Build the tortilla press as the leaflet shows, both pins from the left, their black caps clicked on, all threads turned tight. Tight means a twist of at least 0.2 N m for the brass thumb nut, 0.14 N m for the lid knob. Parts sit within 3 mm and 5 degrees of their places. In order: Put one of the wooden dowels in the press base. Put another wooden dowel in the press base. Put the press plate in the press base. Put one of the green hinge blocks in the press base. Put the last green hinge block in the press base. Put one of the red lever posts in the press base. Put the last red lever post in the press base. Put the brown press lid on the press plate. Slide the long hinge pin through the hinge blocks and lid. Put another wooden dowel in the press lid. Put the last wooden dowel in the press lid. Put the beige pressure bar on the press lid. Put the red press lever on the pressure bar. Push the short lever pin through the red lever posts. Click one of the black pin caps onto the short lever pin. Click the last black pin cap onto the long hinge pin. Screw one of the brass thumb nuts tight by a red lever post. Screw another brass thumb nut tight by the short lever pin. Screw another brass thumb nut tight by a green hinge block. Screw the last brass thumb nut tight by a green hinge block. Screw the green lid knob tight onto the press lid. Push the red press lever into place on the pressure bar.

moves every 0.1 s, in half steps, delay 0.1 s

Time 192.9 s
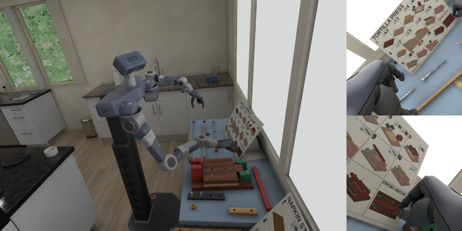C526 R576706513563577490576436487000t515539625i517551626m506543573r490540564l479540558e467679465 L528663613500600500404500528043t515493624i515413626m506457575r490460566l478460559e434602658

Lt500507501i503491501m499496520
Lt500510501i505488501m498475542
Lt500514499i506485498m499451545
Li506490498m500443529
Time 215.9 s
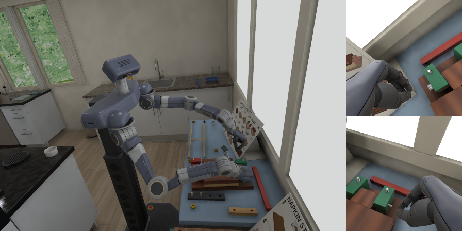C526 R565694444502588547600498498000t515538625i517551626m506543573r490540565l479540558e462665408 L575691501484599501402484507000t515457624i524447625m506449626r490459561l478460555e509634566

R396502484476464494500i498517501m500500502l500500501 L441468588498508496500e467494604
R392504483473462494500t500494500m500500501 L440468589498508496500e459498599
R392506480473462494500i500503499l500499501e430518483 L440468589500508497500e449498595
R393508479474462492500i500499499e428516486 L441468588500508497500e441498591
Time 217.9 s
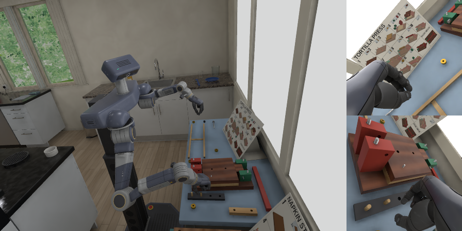C526 R510702433499600500579500561012t515528625i515565626m506544574r490540566l478539560e420678408 L525663581500600500405500530000t515456624i524447625m506449626r490459561l478460555e436633628

hold
hold
hold
R497498497 L499500499
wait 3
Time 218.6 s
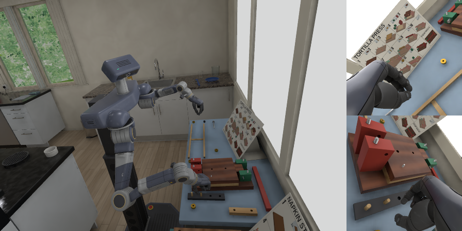C526 R510702432499600500579500561012t515528625i515565626m506544574r490540566l478539560e420678408 L525663581500600500405500530000t515456624i524447625m506449626r490459561l478460555e436633628

R499510510
R500522520
R501526525e496508516
R501526525e495508514
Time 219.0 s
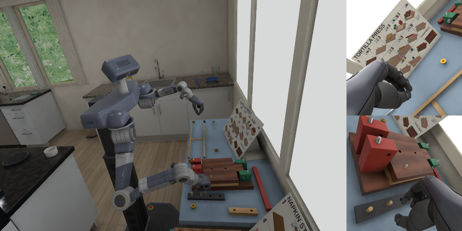C526 R510706436499600500579500561012t515528625i515565626m506544574r490540566l478539560e419679410 L525663581500600500405500530000t515456624i524447625m506449626r490459561l478460555e436633628

R498528523499500499500
R499530518t500505500i500495500
R499528510t500506500i500494500
R499526504i501494500
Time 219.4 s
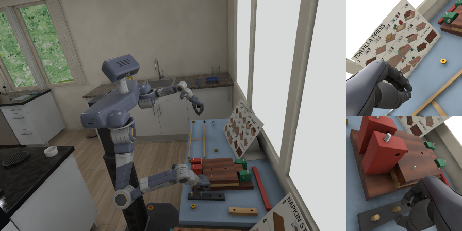C526 R511712440500600500579500561009t515530625i515563626m506543574r490540566l478539560e418681413 L525663581500600500405500530000t515456624i524447625m506449626r490459561l478460555e436633628

R499516501t500505500i501494500
Rt500505500i501494500
Rt500505500i501494500
R497498497t500502499i500496499
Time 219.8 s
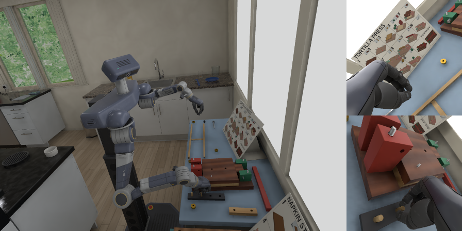C526 R511714440500600499579500561000t515535625i516557627m506543574r490540566l478539560e418682415 L525663581500600500405500530000t515456624i524447625m506449626r490459561l478460555e436633628

Rt501506498i501493497m500500498r500500498l501501498
Rt501508497i501492496m500500497r500500497
Rt501510497i501491497m500500497l501500497
Ri501492498m500500497r500500497l500500497
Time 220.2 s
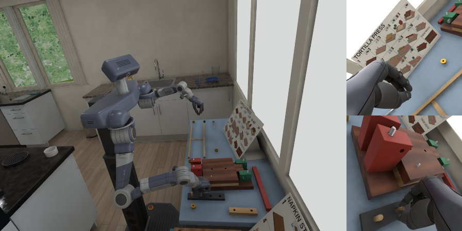C526 R511714440500600499579500561000t515535624i516556625m506544572r490540564l479540558e417682415 L525663581500600500405500530000t515456624i524447625m506449626r490459561l478460555e436633628

Rm500500497r500500497
R497496500i502491497m500500497r500500497l500500498
R497482500m500500497r500500497l500501498
R499466499
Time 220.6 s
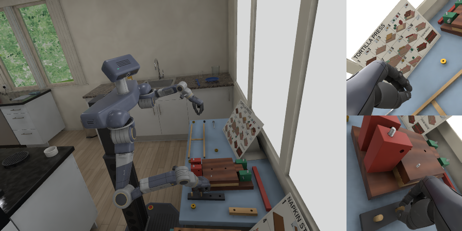C526 R510713440500600499579501561000t515536624i517556626m506544568r490540560l479540555e418682415 L525663581500600500405500530000t515456624i524447625m506449626r490459561l478460555e436633628

R499460499i501491497m500500497r500501498l500501498
R497462500
R497476500
Rm500501499r499501499
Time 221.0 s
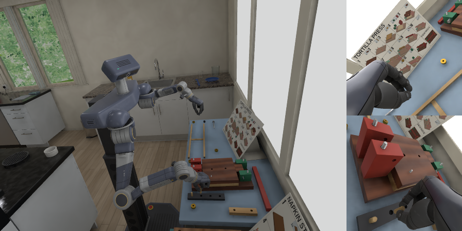C526 R510706440500600499579500561000t515536624i516556626m506544566r491541558l478541553e420680412 L525663581500600500405500530000t515456624i524447625m506449626r490459561l478460555e436633628

hold
hold
R499480499
R500456500
R502434504e530476462
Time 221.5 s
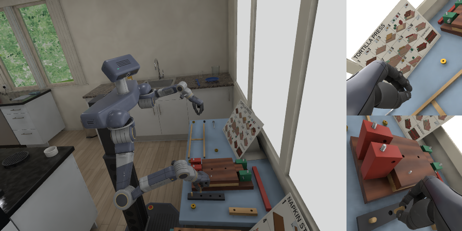C526 R511703440500600499579500561000t515536624i516556626m506545565r490541558l478541553e422679410 L525663581500600500405500530000t515456624i524447625m506449626r490459561l478460555e436633628

R506424514501500499500e543470458
R521440539e556474470
R536466564503500497500
R546490577
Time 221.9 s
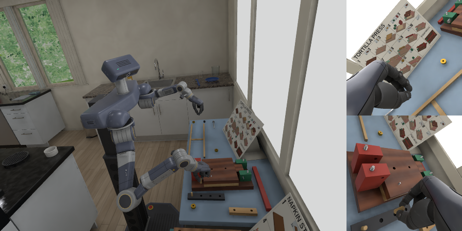C526 R513690444500600500579500561000t515536624i516556626m506545565r490541558l478541553e429674404 L525663581500600500405500530000t515456624i524447625m506449626r490459561l478460555e436633628

R547502581503500497500
R546508582
R543508580503500497500
R538510570503500494500e556490520
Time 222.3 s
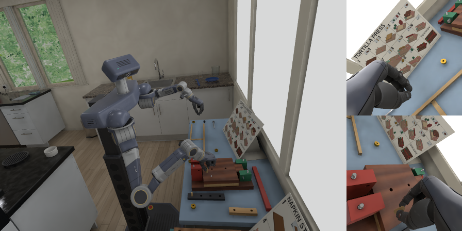C526 R524690462502600501579498561000t515536624i516556626m506545565r490541558l478541553e445672406 L525663581500600500405500530000t515456624i524447625m506449626r490459561l478460555e436633628

R531514557
R518524534
R506528511
R500520500501500499500
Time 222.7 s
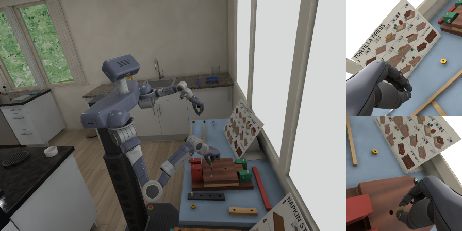C526 R531694474504600502579496561000t515536624i516556626m506545565r490541558l478541553e453672410 L525663581500600500405500530000t515456624i524447625m506449626r490459561l478460555e436633628

hold
R497500497
hold
hold
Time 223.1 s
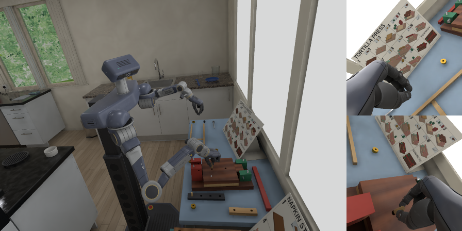C526 R531696474504600503579495561000t515536624i516556626m506545565r490541558l478541553e453673411 L525663581500600500405500530000t515456624i524447625m506449626r490459561l478460555e435633628

R497502497
R496504496501500499500
R494508497
R496510499
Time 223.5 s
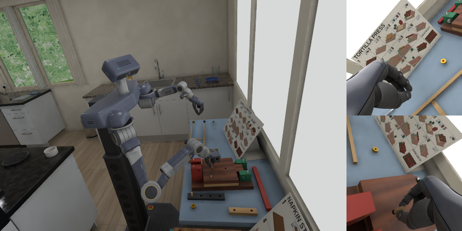C526 R531697474505600503579494561000t515536624i516556626m506545565r490541558l478541553e451673411 L525663581500600500405500530000t515456624i524447625m506449626r490459561l478460555e436633628

R499512499
R499514499t502508498r500501499
R499516499
R499514499
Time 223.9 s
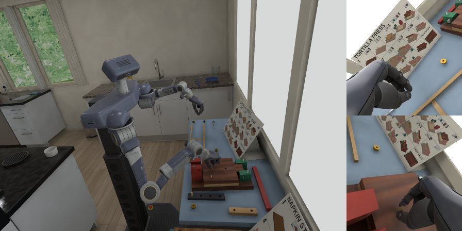C526 R531700474505600503579494561000t515536624i516556626m506545565r490542557l478541553e450674411 L525663581500600500405500530000t515456624i524447625m506449626r490459561l478460555e436633628

hold
hold
hold
Rt501504499i501496499
Rt499500500i500499500
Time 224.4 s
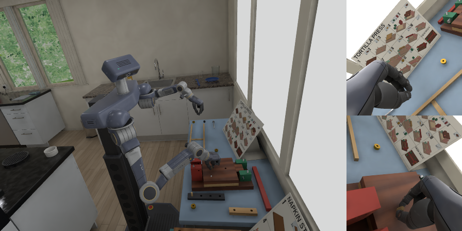C526 R531701474505600503579494561000t516536625i516556626m506545565r490542557l478541552e449675412 L525663581500600500405500530000t515456624i524447625m506449626r490459561l478460555e436633628

Rt500498500i500501500
Rt500497500i500502500
Rt500496500i499504500
Rt500493499i499509499m500500502r500500502l500500502
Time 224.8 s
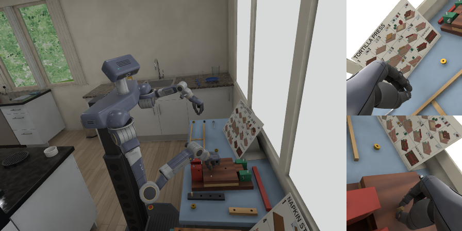C526 R531701474505600503579494561003t515533625i516557626m506545565r490542557l478541552e449675412 L525663581500600500405500530000t515456624i524447625m506449626r490459561l478460555e436633628

Rt500495500l500499504
Rt500498500m500498505r500498506
Rm500498505r500500504l500500503
Rm500500503r500501504l500500502
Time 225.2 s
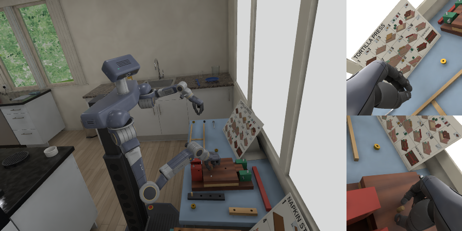C526 R531701474505600503579494561012t515528625i516565625m506544567r490541560l478540556e449675412 L525663581500600500405500530000t515456624i524447625m506449626r490459561l478460555e436633628

R496488499i500499500m500500502r500500502
R496468499m500500502r500500502l501500501
R499456499m500500502l501500501
R499454499m500500502r500499501
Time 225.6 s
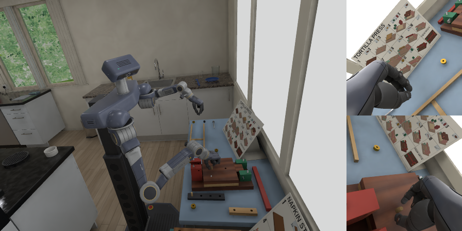C526 R531698474505600503579494561011t515528625i516566625m506543571r490541564l478540558e450674411 L525663581500600500405500530000t515456624i524447625m506449626r490459561l478460555e436633628

R499466499m500501502r500499501
R499484499l500499501
hold
Rr500500501
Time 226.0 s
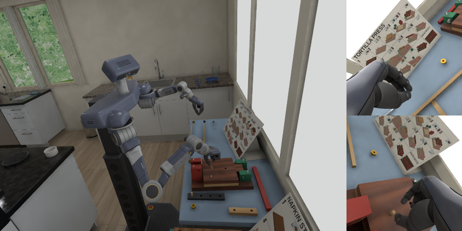C526 R531691474505600503579494561011t515528625i516565625m506544574r490540565l479540559e454672410 L525663581500600500405500530000t515456624i524447625m506449626r490459561l478460555e436633628

hold
R496488496i499501500
R491468492500498500500e511482486
R475456477499494501500t500499500
R452458452499490501500
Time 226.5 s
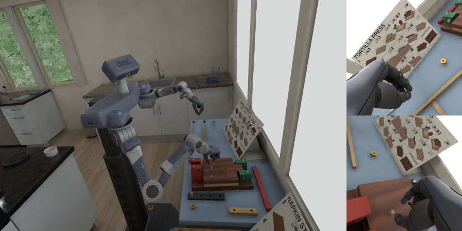C526 R530688473504600503579495562012t515528625i515566625m506544574r490540566l478539559e455670409 L525663581500600500405500530000t515456624i524447625m506449626r490459561l478460555e435633628

R435468435499486501500
R428482428497484503500
R428506428497484503500
R433534434497484503500
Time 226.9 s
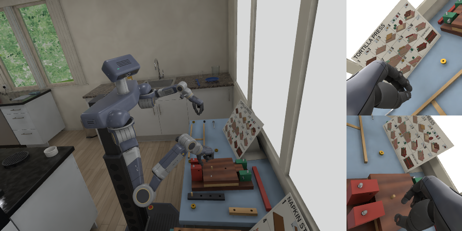C526 R516681459503600502572497570013t515527625i515566625m506544574r490540566l478539559e440671403 L525663581500600500405500530000t515456624i524447625m506449626r490459561l478460555e435633628

R439556439499484504500e408526512
R445568445499486504500e410526522
R449570452497488503500e420526532
R455568457497490503500e434520531
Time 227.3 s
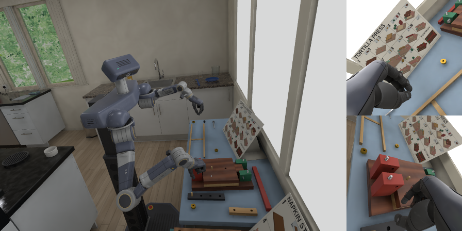C526 R505692448501600501565498576013t515527625i515566625m506544574r490540566l478539559e424676406 L525663581500600500405500530000t515456624i524447625m506449626r490459561l478460555e436632628

R468558470499494501500
R484548485
R494532494499498501500
R499514499
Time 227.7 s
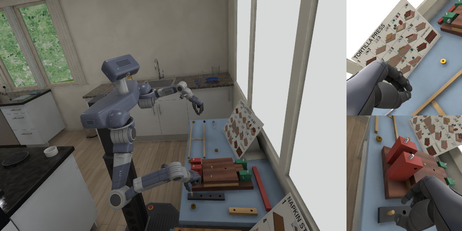C526 R498705441501600500561499579013t515527625i515566625m506544574r490540566l478539559e413680413 L525663581500600500405500530000t515456624i524447625m506449626r490459561l478460555e436633628

hold
hold
hold
R497514500
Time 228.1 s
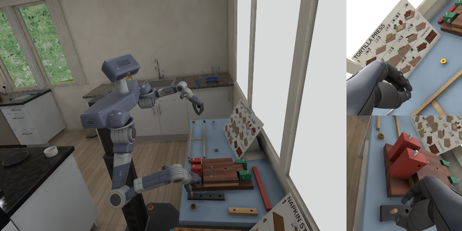C526 R498707441500600500560500580013t515527625i515566625m506544574r490540566l478539559e413680413 L525663581500600500405500530000t515456624i524447625m506449626r490459561l478460555e436633628

R497528500500502500500t500505500i501496500
R497534500t500506500i501495500
R499530499
R499518499t500505500i500495500
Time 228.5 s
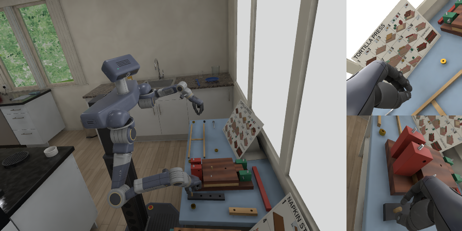C526 R498713441500600500561500579006t515532625i516562625m506544574r490540566l478539559e411681416 L525663581500600500405500530000t515456624i524447625m506449626r490459561l478460555e436633628

Rt500505500i500495500
Rt499505500i500495500
Rt499505500i500495500
Rt500504499i500496499r500500499
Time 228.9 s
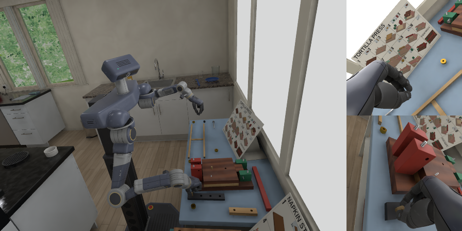C526 R498714441500600500561500579000t515536625i516558626m506544574r490540566l478539559e411682417 L525663581500600500405500530000t515456624i524447625m506449626r490459561l478460555e436633628

Rt501508497i501493497m500500497r500500497l501501498
hold
Rt501510497i501491497m500500497r500500497l501500497
Rm500500497r500500497l500500498
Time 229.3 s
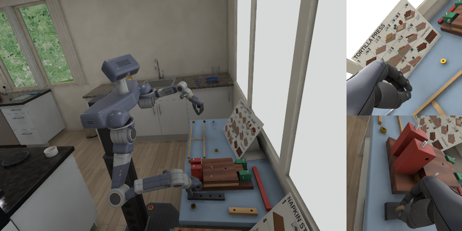C526 R498714441500600500561500579000t515537624i516558625m506544571r490540564l479540558e411682417 L525663581500600500405500530000t515456624i524447625m506449626r490459561l478460555e436633628

R497496500m500500497l500500498
R497480500t501507498i501493498m500500497r500500497l500500498
R499464499t501506499m500500497r500501498l500501498
R499460499m500500499
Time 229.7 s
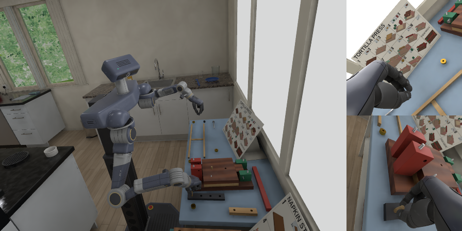C526 R498711441500600500561500579000t515537625i516558626m506544568r490540560l479540555e411681416 L525663581500600500405500530000t515456624i524447625m506449626r490459561l478460555e436633628

R497464500
R497478500t502507498i501494499l500500501
hold
hold
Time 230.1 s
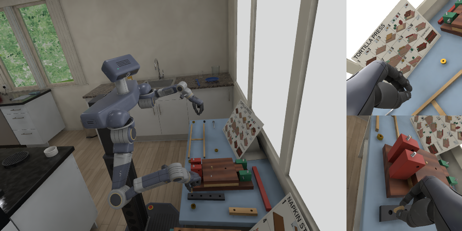C526 R498705441500600500561500579000t515537625i516558626m506544567r490541560l478541554e413680413 L525663581500600500405500530000t515456624i524447625m506449626r490459561l478460555e436633628

hold
R503476503
R512454508
R533442520
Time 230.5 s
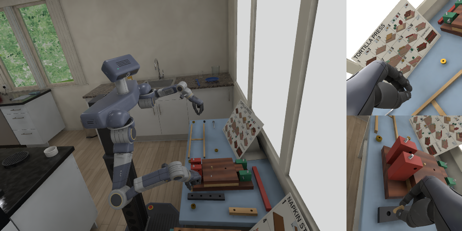C526 R499702442500600500561500579000t515537625i516558626m506544567r490541560l478540555e414680412 L525663581500600500405500530000t515456624i524447625m506449626r490459561l478460555e436633628

R557440533501500499500
R569438541e601458452
R573438545503500500500
R575446549
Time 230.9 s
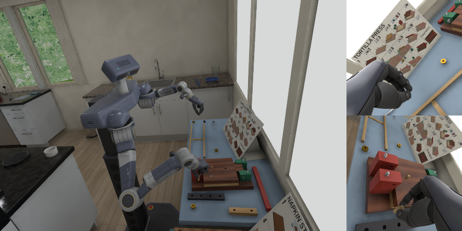C526 R512689449500600500561500579000t515537625i516558626m506544567r490541560l478540555e431673403 L525663581500600500405500530000t515456624i524447625m506449626r490459561l478460555e436633628

R578458552503500497500t501507498i501492497
R582478553t501508498i501491497l501500499
R585500553503500497500t501509497i501491497m500500499r500501499
R585522550m500500498r500501498l500500498e569478529
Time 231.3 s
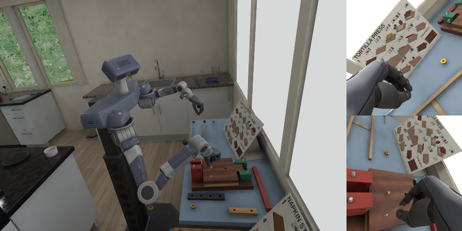C526 R530682460500600502561499579000t515537625i516557626m506544567r490541560l478540554e454664401 L525663581500600500405500530000t515456624i524447625m506449626r490459561l478460555e436633628

R582536548503500497500e562482534
R573542545m500500498l500501499
R562540537
R536542520
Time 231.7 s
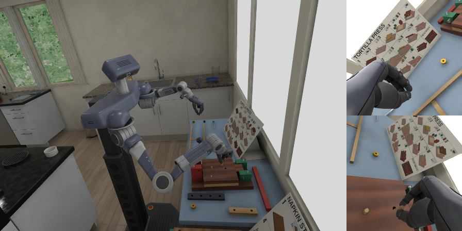C526 R548689471500600504561497579000t515537625i516557626m507544565r490542558l478541553e468660408 L525663581500600500405500530000t515456624i524447625m506449626r490459561l478460555e435633628

R511540505500500497500
R500528497
hold
hold
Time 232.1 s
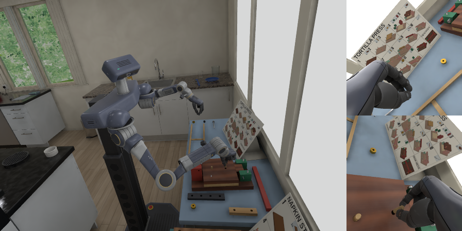C526 R551695473501600504561496579000t515537625i516557626m507544565r490542558l478541553e470661413 L525663581500600500405500530000t515456624i524447625m506449626r490459561l478460555e435633628

hold
R496502496501500496500
R496504496503500494500
R494508497
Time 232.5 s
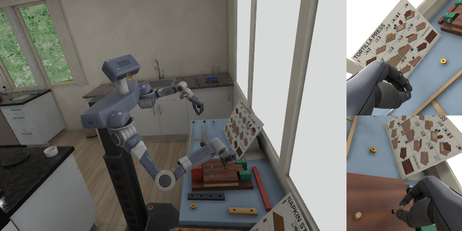C526 R551696473503600504561495579000t515537625i516557626m507544565r490542558l478541553e470661412 L525663581500600500405500530000t515456624i524447625m506449626r490459561l478460555e435633628

R496510499
R497512497
R499514499
R499516499
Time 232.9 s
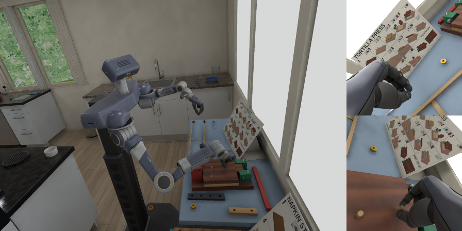C526 R551698472504600505561494579000t515537625i516557626m507544565r490542558l478541553e468663413 L525663581500600500405500530000t515456624i524447625m506449626r490459561l478460555e435633628

R497514500
hold
R497502497
hold
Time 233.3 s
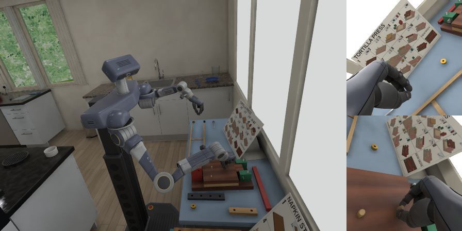C526 R551701473504600505561494579000t515537625i516557626m507544565r490542558l478541553e467664413 L525663581500600500405500530000t515456624i524447625m506449626r490459561l478460555e435633628

hold
hold
hold
Rt501504499i501495499
Rt500499500i500499500
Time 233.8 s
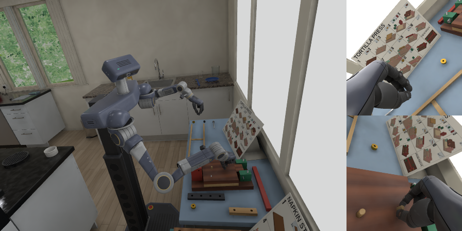C526 R551701473504600505561494579000t515537625i516557626m507544565r490542558l478541553e467664413 L525663581500600500405500530000t515456624i524447625m506449626r490459561l478460555e435633628

Rt500498500i500501500
Rt500497500i500503500
Rt500497500i499504500
Rt500493499i499508499m500500502r500500502l500500501
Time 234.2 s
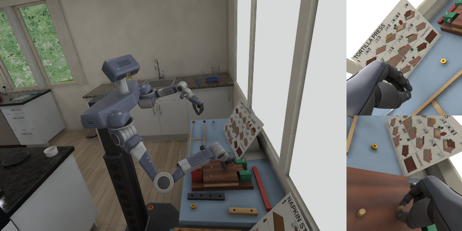C526 R551701472504600505561494579002t515535625i516559626m507544565r490542558l478541553e467664413 L525663581500600500405500530000t515456624i524447625m506449626r490459561l478460555e435633628

Ri499506499m500501504l500500503
Ri500504499m500501504r500497504l500498505
Ri500501500m500501504r500498504
Rr500498504l500500502
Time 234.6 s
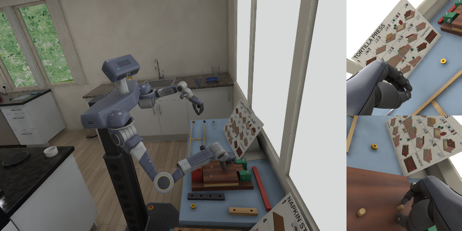C526 R551701472504600505561494579012t515529624i515566625m507545568r490541560l478541555e467664413 L525663581500600500405500530000t515456624i524447625m506449626r490459561l478460555e435633628

R497486500i500499500l501500502
R497466500m499500502r500500502
R499454499l501499502e512478490
R499454499r500501501
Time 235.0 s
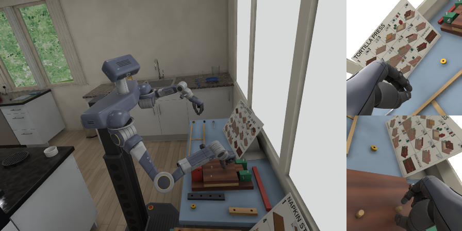C526 R551698473504600505561494579013t515528624i515566625m506545571r490539564l479540559e468663413 L525663581500600500405500530000t515456624i524447625m506449626r490459561l478460555e435633628

R499466499m500499501r500501501
R497484500
Rm500499501
Rm500500501
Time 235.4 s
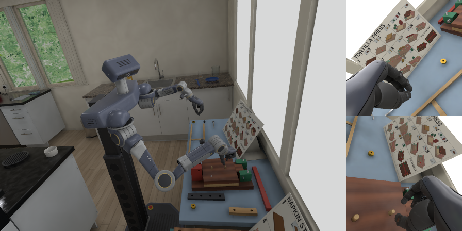C526 R551691473504600505561494579012t515528624i515566625m506544573r490540566l479539560e470660411 L525663581500600500405500530000t515456624i524447625m506449626r490459561l478460555e435633628

Rm500500501
R494488494m500500501 L503504491500504500500t500499499i500499500m500500499
R491468489500504500500 L511512477500510500500t500510501i501490501m501489500r500500502l500500501
R479456469500512500500 L523524461500516500500t499523501i502481501m501480500r500502503l501502503
R458462440499520501500 L534534447500522500500t499526500i500480500m500477500r500502504
